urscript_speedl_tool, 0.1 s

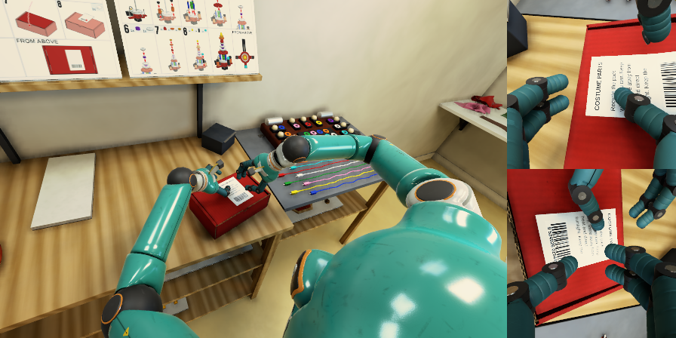R 59 565 566, -47 85 25, -54 -50 68, 26, tips 0 -22 146, 12 21 147, -12 21 147. L -20 603 590, 41 62 67, 69 27 -67, 44, tips 0 31 145, 12 -30 146, -12 -30 146. Base. Camera 701, 10 66 74, 99 -15 0

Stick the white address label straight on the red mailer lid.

speedl(in_tool([-0.027, 0.118, 0.138, 0.00, 0.00, 0.00]), a=5) # right
rq_move(202) # right
set_thumb([0.000, 0.000, 0.000]) # right
set_index([0.000, 0.000, 0.000]) # right
set_middle([0.000, 0.000, 0.000]) # right
speedl(in_tool([0.000, 0.000, 0.000, 0.00, 0.00, 0.00]), a=5) # left
rq_move(163) # left
set_thumb([0.000, 0.000, 0.000]) # left
set_index([0.000, 0.000, 0.000]) # left
set_middle([0.000, 0.000, 0.000]) # left
set_base([0.000, 0.000, 0.00])
